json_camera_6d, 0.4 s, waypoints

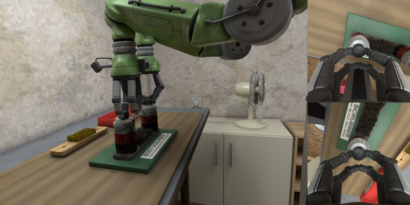R -20 -11 738, 6 98 18, -100 6 -5, 21, tips 18 -18 146, 18 19 146, -18 5 140, -18 -4 141. L -63 25 553, 6 98 18, 13 -19 97, 21, tips 18 17 146, 18 -19 146, -18 -5 140, -18 4 140. Base. Camera 267, -6 -98 -18
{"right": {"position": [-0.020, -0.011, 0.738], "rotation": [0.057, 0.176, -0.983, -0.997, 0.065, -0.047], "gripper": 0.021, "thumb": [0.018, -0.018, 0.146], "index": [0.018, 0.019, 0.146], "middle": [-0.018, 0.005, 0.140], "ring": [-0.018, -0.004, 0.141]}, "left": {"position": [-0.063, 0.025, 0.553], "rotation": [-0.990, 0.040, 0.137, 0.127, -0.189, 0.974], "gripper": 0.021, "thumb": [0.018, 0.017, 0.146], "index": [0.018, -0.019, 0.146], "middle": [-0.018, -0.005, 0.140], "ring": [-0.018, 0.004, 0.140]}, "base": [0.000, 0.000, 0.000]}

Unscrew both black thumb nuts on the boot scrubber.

{"right": {"position": [-0.035, -0.010, 0.730], "rotation": [0.833, 0.050, -0.551, -0.550, 0.182, -0.815], "gripper": 0.006, "thumb": [0.018, 0.015, 0.128], "index": [0.018, -0.026, 0.117], "middle": [-0.018, -0.024, 0.121], "ring": [-0.018, 0.025, 0.120]}, "left": {"position": [-0.068, 0.020, 0.566], "rotation": [-0.684, 0.175, -0.708, -0.727, -0.086, 0.682], "gripper": 0.006, "thumb": [0.018, -0.010, 0.132], "index": [0.018, 0.020, 0.124], "middle": [-0.018, 0.017, 0.127], "ring": [-0.018, -0.017, 0.127]}, "base": [0.000, 0.000, 0.000]}
